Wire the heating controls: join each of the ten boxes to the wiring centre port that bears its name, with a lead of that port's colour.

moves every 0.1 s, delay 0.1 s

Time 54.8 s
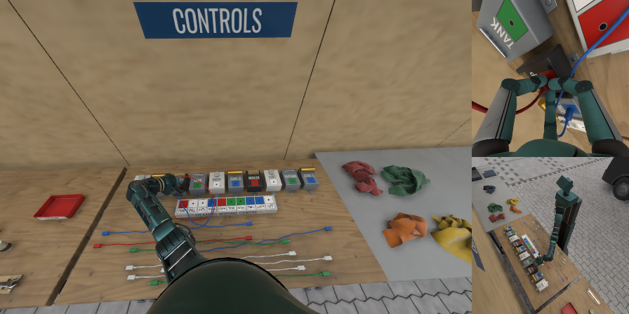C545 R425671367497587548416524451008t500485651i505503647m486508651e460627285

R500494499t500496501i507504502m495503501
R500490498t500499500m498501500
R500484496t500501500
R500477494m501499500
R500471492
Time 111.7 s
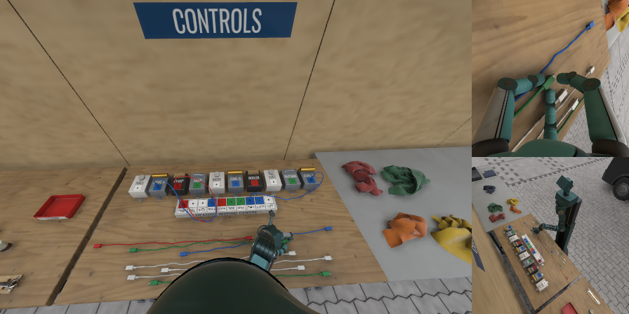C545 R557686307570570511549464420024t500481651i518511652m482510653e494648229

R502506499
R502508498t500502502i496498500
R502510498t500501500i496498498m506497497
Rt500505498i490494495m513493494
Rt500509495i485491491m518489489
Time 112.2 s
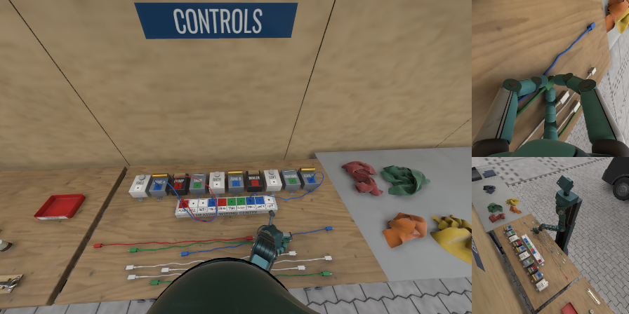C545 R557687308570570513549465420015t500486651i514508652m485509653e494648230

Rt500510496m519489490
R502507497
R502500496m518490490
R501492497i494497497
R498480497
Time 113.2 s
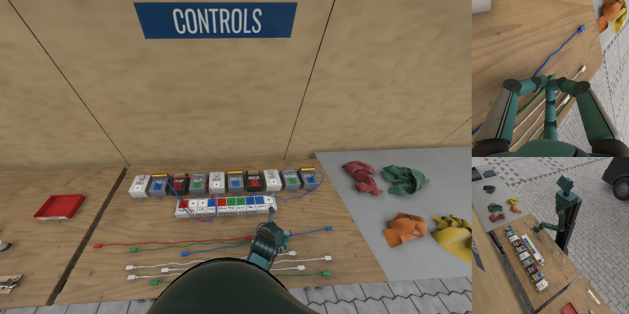C545 R556678307570571511549464420005t500486651i502501646m487508653e495648230

hold
hold
R495485503501500502500t500509496i498499499m515491491
R490469507502501506500t500511494i495497496m518490489
R483457513504503515500t500512494i493496496m520489488
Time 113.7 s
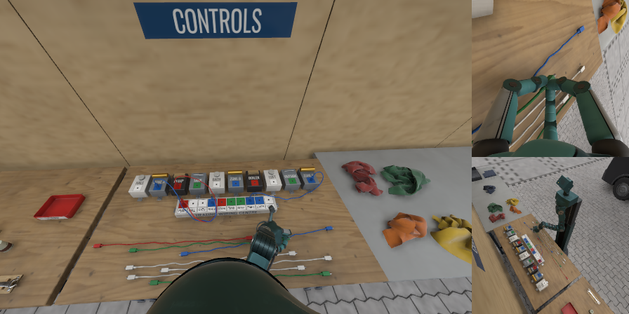C545 R554674308569572512549466420005t500486652i503502647m487508653e495649231

R476454518506504524500t500514493i491495494m522487486
R471456522507504529500t500516492i490494493m524486484
R468463524506503530500t500517490i490494492m525486482
R464470524504502531500t500517491
R462476525502501531500
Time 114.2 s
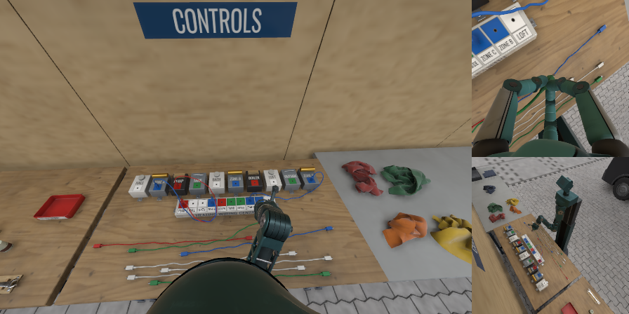C545 R540654317534593517553496415003t500486651i501501645m487507653e506649252

R461482526500500531500i491495494
R461487527499499532500
R462492528497499532500
R464497530495499532500
R466505532494499531500
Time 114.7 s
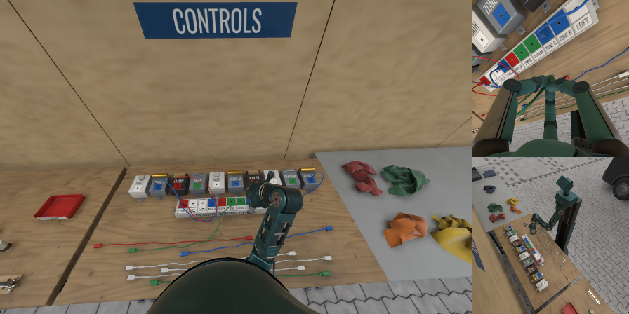C545 R519647331481597514548522415003t500486651i501500645m487507653e516645269

R469515533494499530500
R475528534494500525500
R481538534495500519500
R489542530498501511500
R495539523500501504500
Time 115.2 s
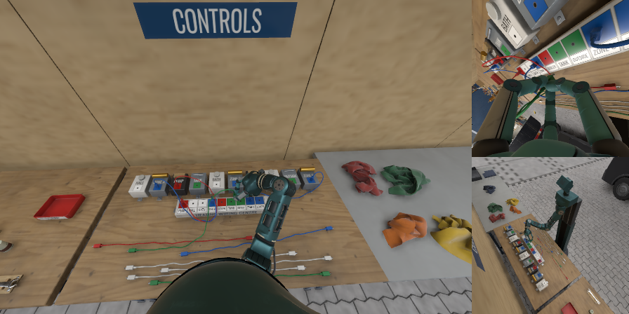C545 R505656345444583504539530413003t500486651i501500645m487507653e517643275

R499528514
R500516508
R500507503t500514492i495497497m522486485
Rt500511494i499499500m519488488
Rm519488488
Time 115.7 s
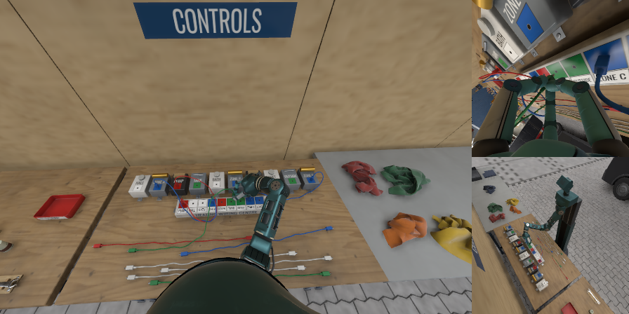C545 R504668353441581504537531412003t500486651i501500645m487507653e517642277

Rm519488488
Rm519488488
hold
hold
Rm519488488
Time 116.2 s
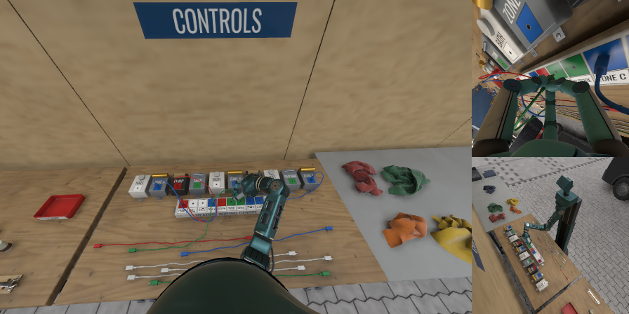C545 R504668353441581504537531413003t500486651i501500645m487507653e517642276

Rm519488488
Rm519488487
Rm519487487
R499501500500500499500m519487487
R498504500499501496500m519487487
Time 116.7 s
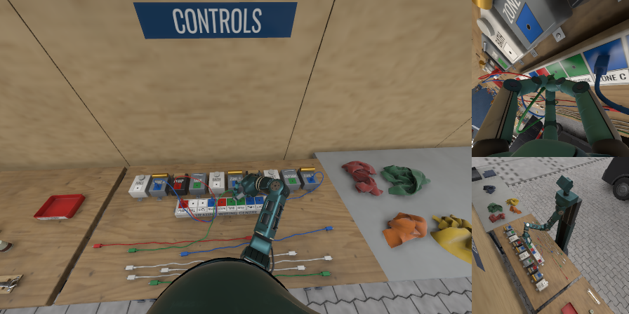C545 R504668352441581504537531412003t500486651i501500645m487507653e517642276

R497507500498502495500m519487487
R496508499m519487487
R495507497m519487487
R495506497500500499500m519487487
R496504497m519487487
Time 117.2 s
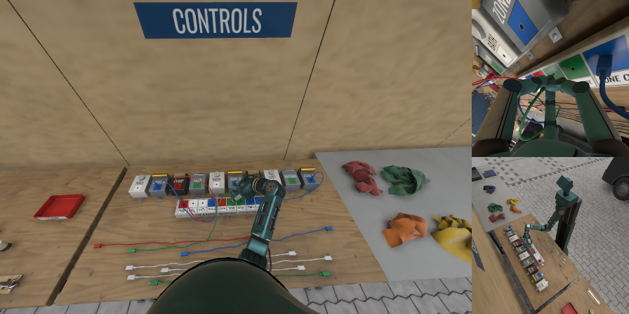C545 R502671352445584504537528411003t500486651i501500645m487507653e515643275

R496503498i499499500m519487487
R497504498m519487487
R498504499m519487487
R499504499m519487487
R500504500m519487487
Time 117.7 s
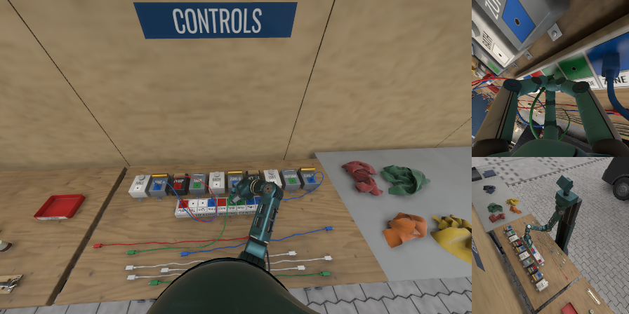C545 R500673351446584504537528411004t500486651i501501646m487507653e514644273

R501505500t500512494i497498498m519487487
R501504501t500514492i495497496m521485485
Rt500516491i492495494m523484483
Rt500517491i491495494m524483482
Rm524483482
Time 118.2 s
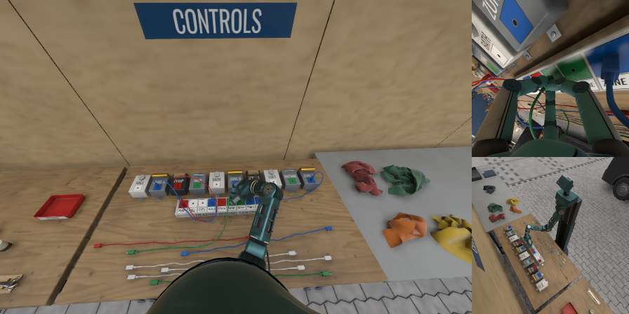C545 R500674351446584504537528411003t500486651i501501646m487507653e514644274

R500503500500500499500t500522487i486492489m530480476
R500504500500500497500t500526484i482489484m534478470
R500505500499500494500t500526483i482489483m534478469
R499506501499500493500m534478469
R499507501499500494500i483490484m535478469
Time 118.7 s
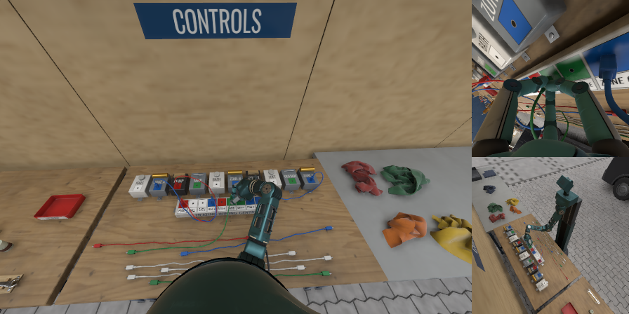C545 R501674351450586504538526411002t500487651i500500645m488507652e513644274

R499509500m534478469
R499510500i483490485m534478469
R499511500m534478469
R499509500m534478469
R499509500m534478469
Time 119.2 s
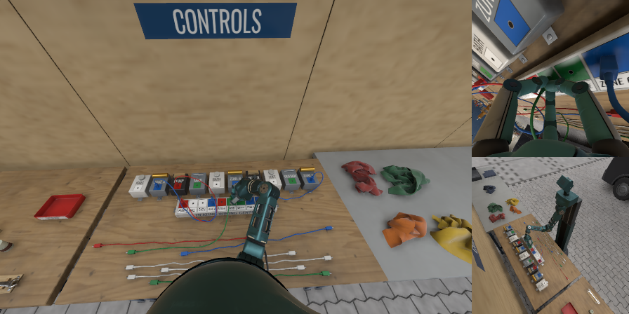C545 R501676352452588504539525411002t500487651i500500645m488507652e512644274

Rm534478469
Rm534478469
Rt500525484i482489483m535480470
R499508500
R500505500500500500500
R500502500t500517491i488493490m525486483
R500500500t500504498i497498498m506496497
R500499500t500499500i501500500m499500500
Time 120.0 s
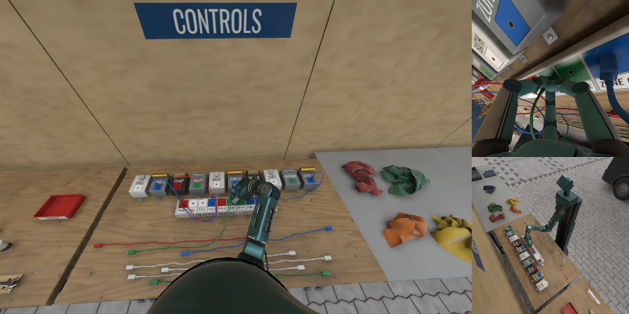C545 R501676351452587504539526411002t500487651i500500645m488507652e513644273

R500498500t500499500i501501500
R500497500t500499499i502501500m499500499
R500496501t500498499i503502500m499501499
R500493500t500495500i509505503m496502499
R502489500t500494501i512507505m496503499
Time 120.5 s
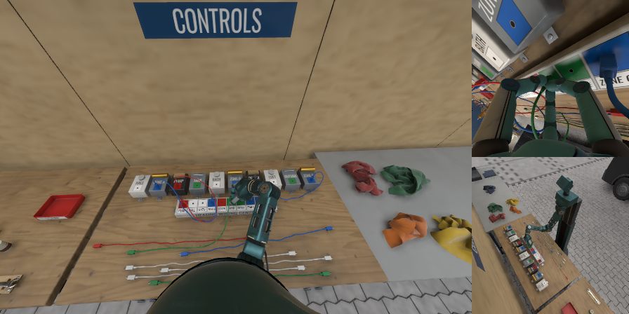C545 R501675351452588504539525411007t500484651i502501645m485509653e513644273

R504483500t500496501i512507506m497502500
R506476500t500499501i510506504
R508470499i506504503
R509466499i504502502
R503466497502498500500
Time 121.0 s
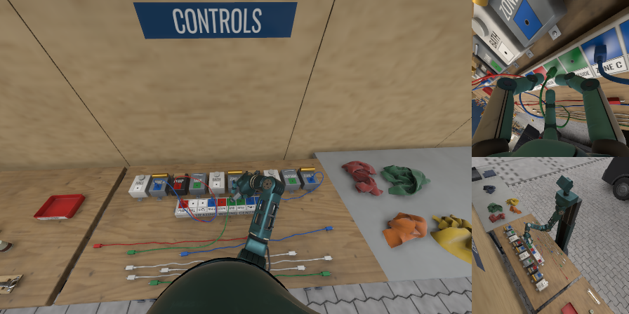C545 R503665351452588504539525411025t500479652i516509651m481511652e514643276

R486470489506491499500
R469475481512484497500
R459480477518477495500
R458485477521473494500
R460490478523471494500
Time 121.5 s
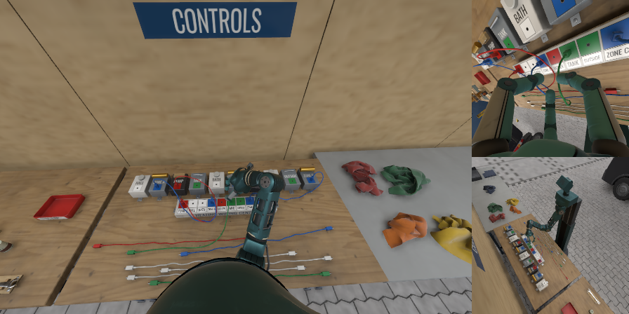C545 R496651346454588508552534422026t500479652i518510652m481511652e512643275

R462495479523471495500
R463499478523471495500
R463501478522471494500
R462504478523471494500
R462506479523471495500
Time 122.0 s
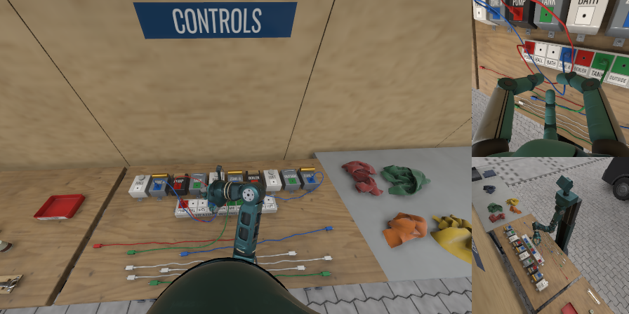C545 R475648333457587523586548481026t500479652i518510652m481511652e506647266

R462508479523471495500
R463508479523471495500
R464509478523471496500
R464509479523471497500
R463510480523470497500
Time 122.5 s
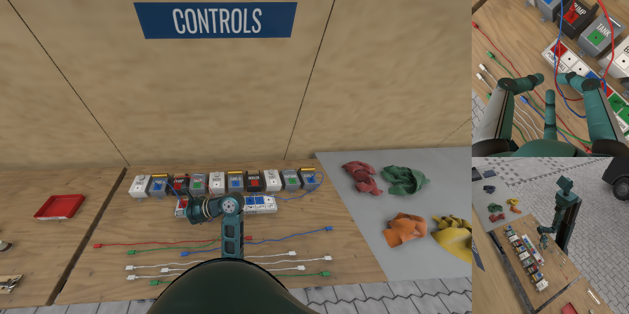C545 R457651324451580533585536538026t500479652i518510652m481511652e501649256

R464511480523470496500
R464512480524471497500
R464513480524471497500
R464514481523470498500
R465516482522470497500
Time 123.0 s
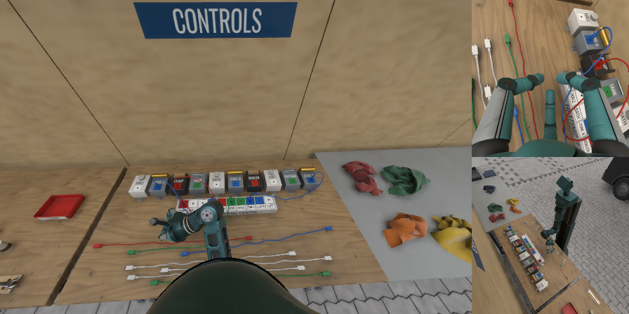C545 R436657312436568535549502587026t500479652i518510652m481511652e499650252

R464518483522470498500
R464521483522470498500
R463525483521469497500
R463527484518470496500
R466527486511474495500
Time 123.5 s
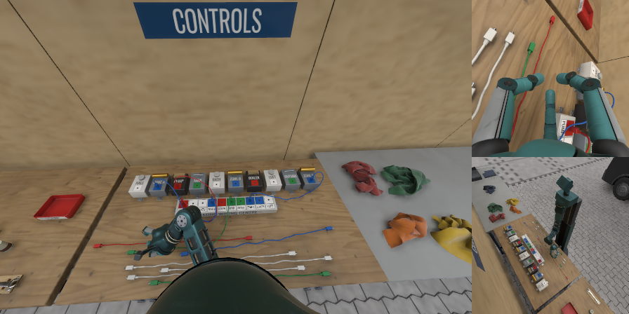C545 R418667303423559522499464593026t500479652i518510652m481511652e495649254

R471524490504481495500
R481516494500489495500
R491508497499495496500
R498502499
hold
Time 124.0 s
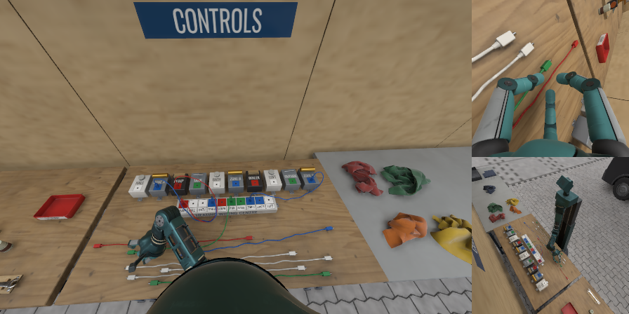C545 R405677297423564504469457585026t500479652i518510652m481511652e487647261

hold
hold
R491504499499498498500
R482508498497495496500
R476511498497493494500
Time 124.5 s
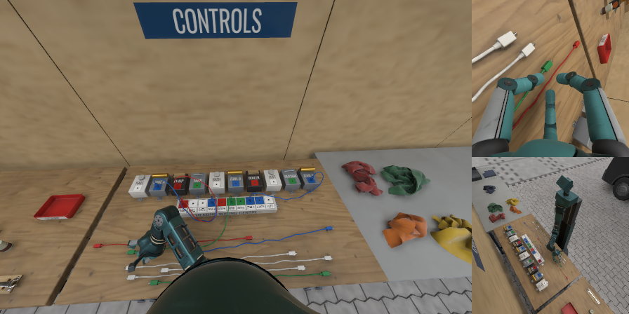C545 R404678297424565503468458585026t500479652i518510652m481511652e485646262

R477512499497494494500
R482514499498496496500
R489515498
R494513499
R496509500t500502500i498499500m502499500
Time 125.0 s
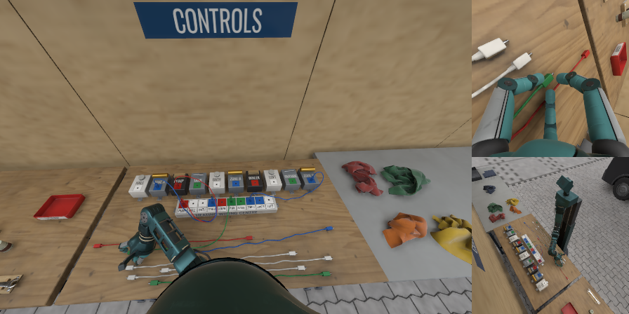C545 R395685296429571494458465583026t500479652i518510652m481511652e476642269

R497505500t500504500i496498500m504498500
R498505500t500503501
R499507500t500503501i497498500m503498501
R499508500t500500501i497498498m502499499
R500508500t500505498i490494495m508495496
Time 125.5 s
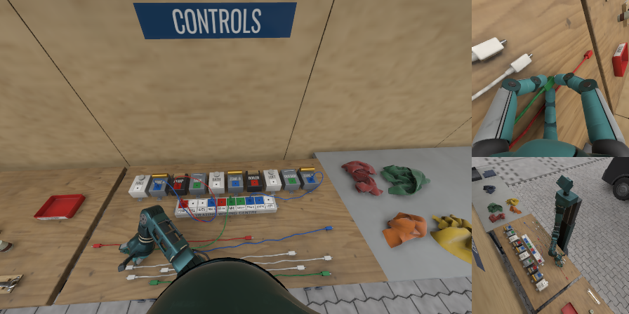C545 R393687296429570494458464583016t500485652i514508652m485509652e474642269

Rt500510495i485491492m514492492
R500507501t500511495i486492492m516491492
R500499500
R501490500
R504478500500502502500i491495495
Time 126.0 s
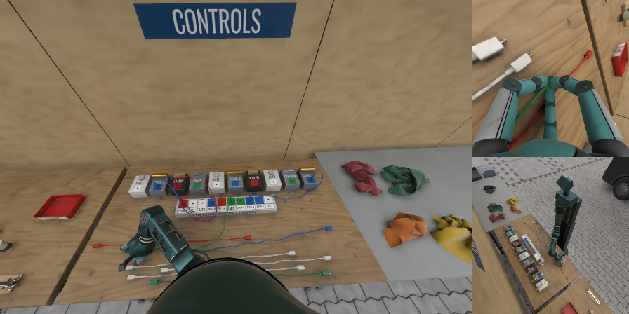C545 R393687296429570494458464583008t500486651i506503648m487508651e475642269

R507471500501504504500t500507497i498499500m510494495
R507479499502503504500
R504491499501501502500
Rm511494494
hold
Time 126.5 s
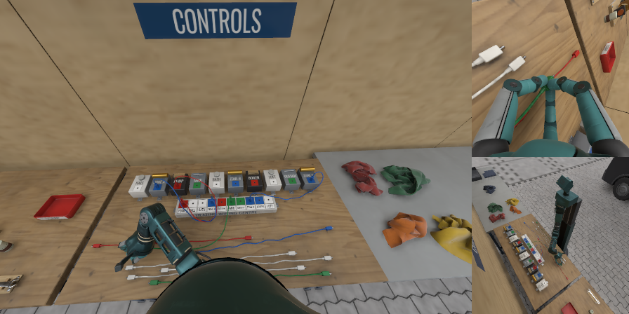C545 R395677296426567498462461584006t500486652i503502647m486508652e478644267

hold
hold
R504490502505501503500t500509496i496498498m513493493
R507481505511502505500t500511494i494496496m515491491
R510474507519501506500i493496495m516491490
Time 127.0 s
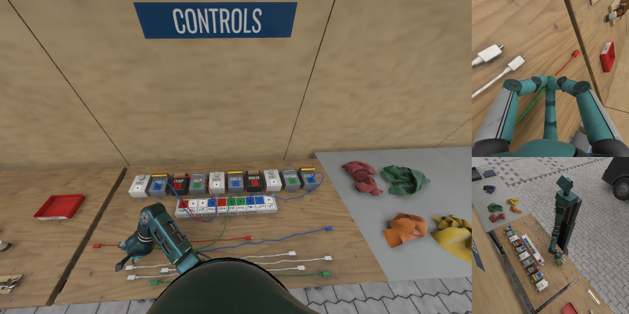C545 R395676296425566499463459584006t500486652i503502647m486508652e479644266

R510471508525498505500
R511472510529496503500t500511494
R511475511530494501500
R512478512530493499500
R513479514529493497500
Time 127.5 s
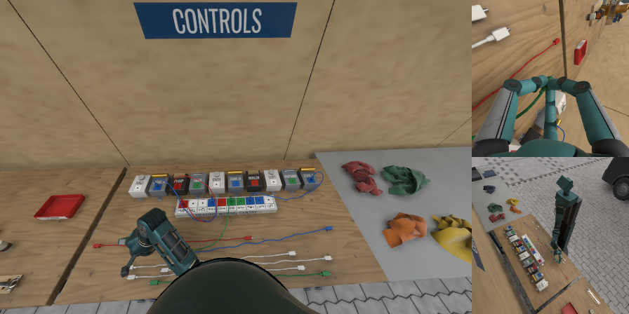C545 R401663301420556522464426557005t500486652i503502647m487508652e485647259

R515481515528492495500
R517482517528491493500
R520483518527491490500
R522484520526491488500t500513493i491495493m518490489
R525485521525491485500t500515492i489494492m520489488
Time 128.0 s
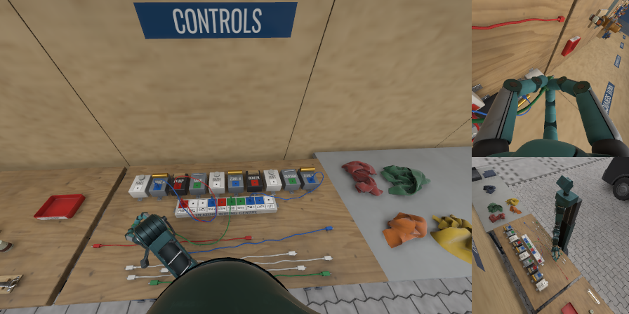C545 R409653310420548536451413509005t500486652i503502647m487508652e487648256

R528486522523492483500t500517490i487493490m522487485
R531487523521493480500i488493491
R534489525520494478500
R537490528517496475500
R538491530515498474500
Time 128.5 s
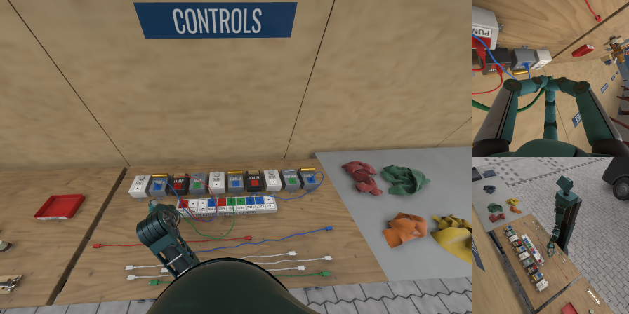C545 R424646322430556546429437469004t500486651i502501646m487507652e487648258

R538491531511500472500
R538493532508502471500
R536495534505503470500
R533501536503504470500
R528509538501504470500
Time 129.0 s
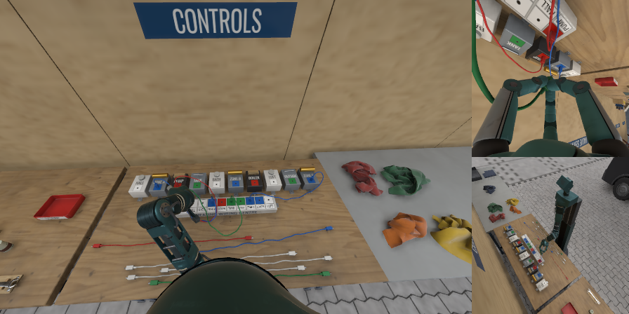C545 R444642338462573557410483461004t500486651i502501646m487507652e482645265

R523517540499503470500
R513527540499502474500
R504535538499501481500
R496538533499501489500
R492534526
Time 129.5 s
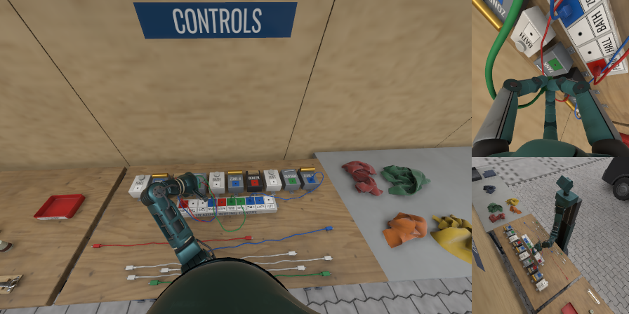C545 R455653358501582557410526464004t500486651i502501646m487507652e476640274

R492524516
R495514508
R498506503t500515492i491495494m520489487
Rt500512494i495497497m516491490
Rm516491491
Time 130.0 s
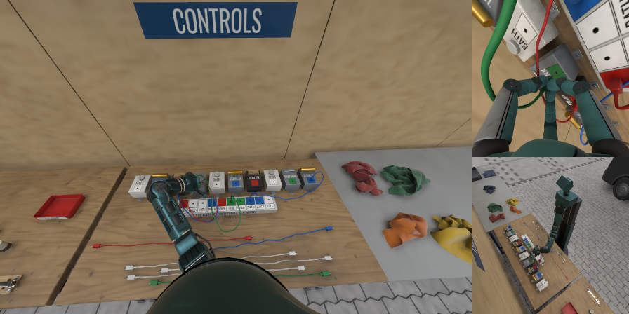C545 R453663366505582557411529465004t500486651i502501646m487507652e474638278

hold
hold
hold
hold
R499504501496498500500
R499508503492497500500
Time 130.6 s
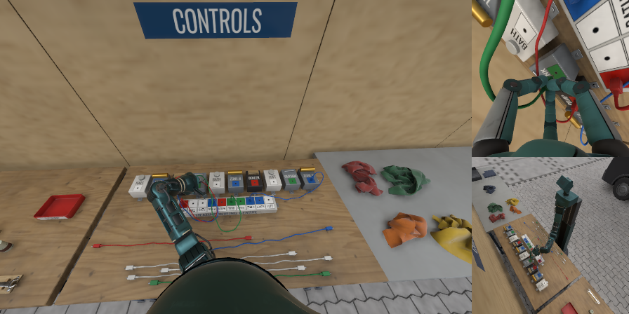C545 R453664366504582556411529465004t500486652i502501646m487508652e475638278

R498508504493498500500
R498508504
R497506504
R497504504
R497503504
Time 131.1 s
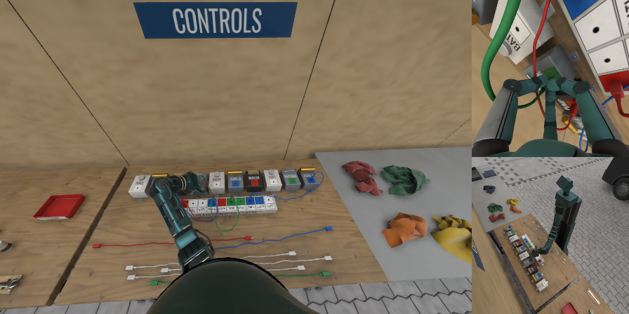C545 R451668368503587550412526460004t500486652i502501646m487508652e474637281

R498503503
R499503502
R500503501
R500505500t500511495i497498499m514492492
R500506500t500513494i495497497m517490490
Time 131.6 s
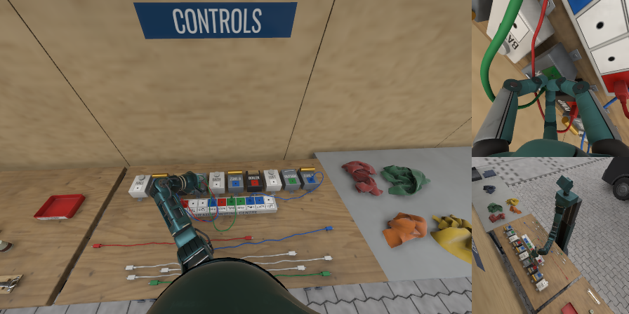C545 R451669369503586550412526460004t500486652i501501646m487508652e473636282

R500506500t500515492i493496495m519489488
Rt500517491i490494493m521488486
Rt500518490i488493492m523487485
hold
R500505500t500521488i485491489m527485481
R500506500498500500500t500526483i480488482m532481474
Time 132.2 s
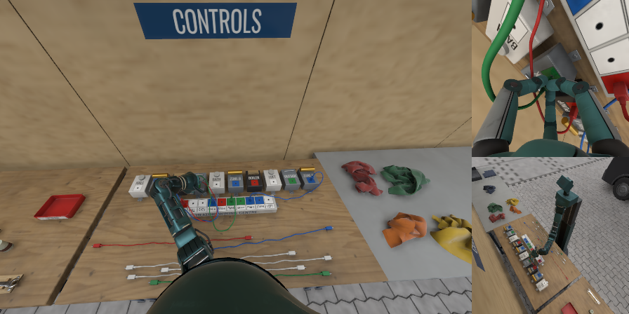C545 R450669369503586551412526461003t500486652i501501646m487507652e473636282

R501508500497500500500t500527483i479488481m533481473
R501509501496500500500t500527482
R501510501
R501511501
R501513501
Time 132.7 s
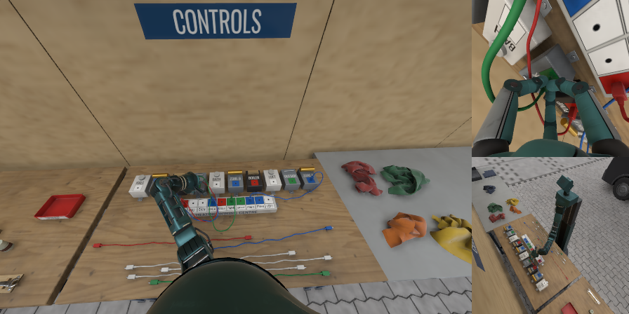C545 R450670369503587549412525460002t500487651i501500646m488507651e473636283

R501514501
R501515502
hold
hold
R500509501498500500500
